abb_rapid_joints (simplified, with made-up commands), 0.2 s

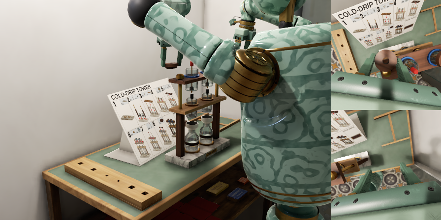R joints 130 76 -96 105 145 -129 77, 443 -424 378, 18 0 -98, -1 -100 0, 71. L joints 130 15 -99 91 136 -93 74, 502 -5 389, 26 -14 -96, -47 -88 0, 53. Torso joints 301. Base. Camera -297 960 564, 63 -73 -27, -76 -65 -2
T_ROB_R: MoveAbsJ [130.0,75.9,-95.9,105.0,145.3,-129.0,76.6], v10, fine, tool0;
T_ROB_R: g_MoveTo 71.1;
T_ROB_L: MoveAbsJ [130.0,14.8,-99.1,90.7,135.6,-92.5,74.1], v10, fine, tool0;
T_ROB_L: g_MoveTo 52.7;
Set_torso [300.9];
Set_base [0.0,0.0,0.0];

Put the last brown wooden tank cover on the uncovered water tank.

T_ROB_L: MoveAbsJ [136.1,10.8,-99.4,91.2,138.9,-92.2,84.3], v300, fine, tool0;
T_ROB_L: g_MoveTo 42.8;
